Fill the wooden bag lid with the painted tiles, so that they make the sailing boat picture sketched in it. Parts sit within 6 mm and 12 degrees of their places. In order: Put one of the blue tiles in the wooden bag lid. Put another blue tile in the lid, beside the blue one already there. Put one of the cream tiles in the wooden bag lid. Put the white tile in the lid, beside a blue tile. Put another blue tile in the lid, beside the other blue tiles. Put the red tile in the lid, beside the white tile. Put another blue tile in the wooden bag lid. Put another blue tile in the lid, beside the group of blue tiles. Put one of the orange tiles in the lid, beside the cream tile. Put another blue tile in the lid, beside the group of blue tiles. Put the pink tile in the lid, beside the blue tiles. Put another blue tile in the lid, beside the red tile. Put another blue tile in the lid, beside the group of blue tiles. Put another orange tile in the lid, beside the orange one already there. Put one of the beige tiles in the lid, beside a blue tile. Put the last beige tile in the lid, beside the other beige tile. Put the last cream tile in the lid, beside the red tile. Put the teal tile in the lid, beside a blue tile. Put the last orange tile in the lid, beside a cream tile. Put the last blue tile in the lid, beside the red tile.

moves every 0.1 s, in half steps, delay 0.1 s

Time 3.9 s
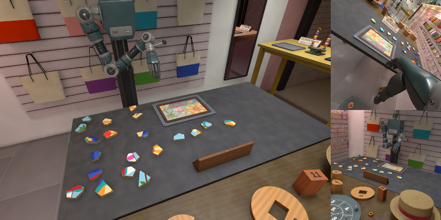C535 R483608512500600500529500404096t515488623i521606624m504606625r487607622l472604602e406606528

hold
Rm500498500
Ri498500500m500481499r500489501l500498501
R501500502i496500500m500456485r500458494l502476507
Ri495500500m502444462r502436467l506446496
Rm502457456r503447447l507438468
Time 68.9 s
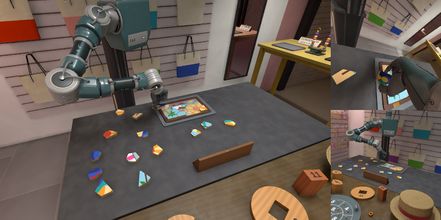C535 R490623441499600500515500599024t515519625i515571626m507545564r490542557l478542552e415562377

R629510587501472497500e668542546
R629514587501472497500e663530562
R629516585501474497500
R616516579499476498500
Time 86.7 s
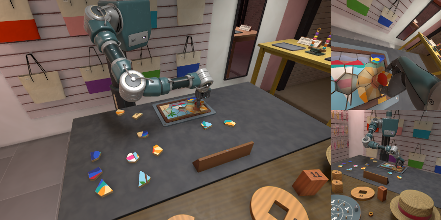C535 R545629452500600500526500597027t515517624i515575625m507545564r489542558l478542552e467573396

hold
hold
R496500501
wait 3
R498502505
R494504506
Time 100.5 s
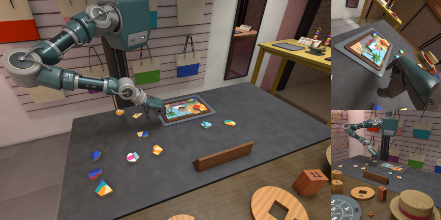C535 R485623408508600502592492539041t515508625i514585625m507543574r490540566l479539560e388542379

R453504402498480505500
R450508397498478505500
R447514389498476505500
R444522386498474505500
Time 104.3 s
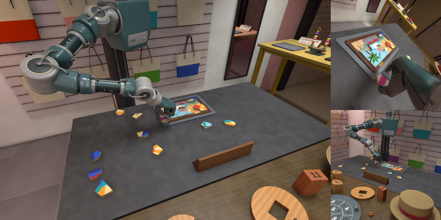C535 R502623417499600500582501557027t515516625i515572625m507544564r490541558l479541552e410554374

R586520627500510500500
R580522614499508498500
R567522595499508498500
R544516565
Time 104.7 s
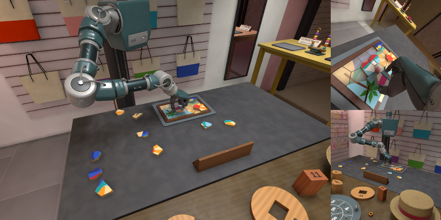C535 R519628441500600500586500552027t515516625i515572625m507544564r490542558l479541552e431570381

R521508535
R506504513
hold
hold
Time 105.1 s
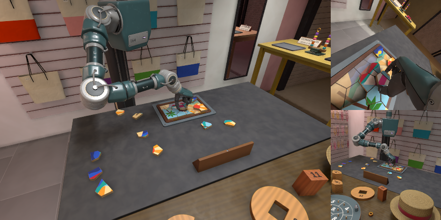C535 R522629445500600500586500551027t515516625i515572625m507544564r490542558l479541552e435573384

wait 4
R503502503
R505506502498498501500
R503510503
R501510502
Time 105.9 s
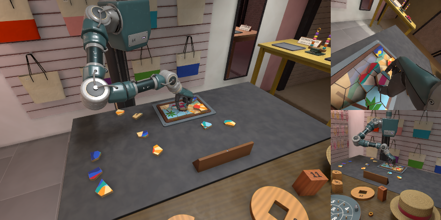C535 R523630445500600499586500552027t515516625i515572625m507544564r490542558l479541552e436574384

R499508503
R501504502
R503504503494500508500
R506506504489500518500
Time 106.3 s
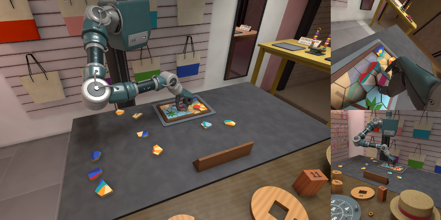C535 R523631445499600499586501551027t515516625i515572625m507544564r490542558l479541552e437574385

R507508508487500524500
R507508508486500522500
R504504505490500514500
R499500503
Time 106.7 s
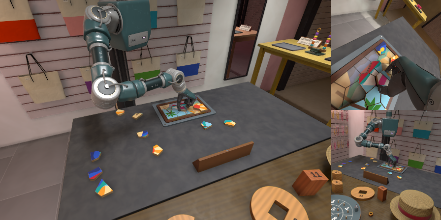C535 R524633446484598490584519551027t515516625i515572625m507544564r490542558l479541552e447574387

hold
hold
Rt500506499i501494499r500501500
R501500504t500502500i500498500r500501500
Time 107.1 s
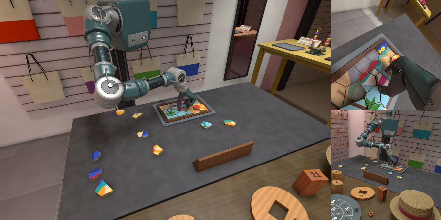C535 R523633445483598489584520550027t515516625i515572625m507544564r490542558l479541552e447574387

Rt500499500i500501500r500499500
Rt500499500r500499500
Rt500498500i500502500
Rt500497500i500502500
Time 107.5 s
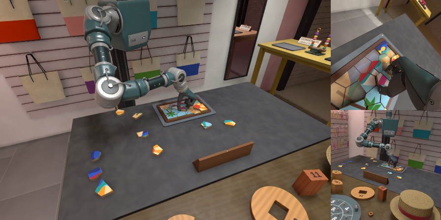C535 R523633445483598489584520550030t515514625i515574625m507544564r490541558l479541552e447574387

R499494503t500495500i500507500m500500502r500500501l500500501
R499486503t500493500i500511500m500499505r500500502
R501474502t500496500m500499507r500501504l500498505
R495468498r500500504
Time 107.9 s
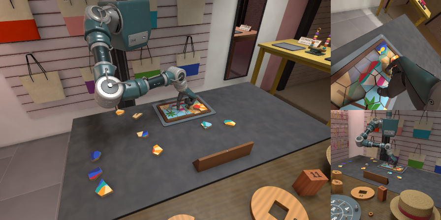C535 R523630445483598490584520550041t515508625i515584625m507543569r490541560l478541554e447573386

R481470481502498499500m499500505r500500504l500500503
R461476461l500500502
R434482430501496497500r500500502e408454455
R409484407502496495500m500500501r500500502l501499502
